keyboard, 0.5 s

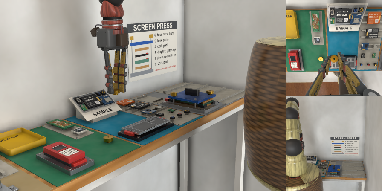R -93 223 985, 0 100 0, 64 0 77, 26. Base. Camera 366, -1 25 97, 100 2 0

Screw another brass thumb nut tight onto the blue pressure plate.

> d90 r5 w107 e12 x6
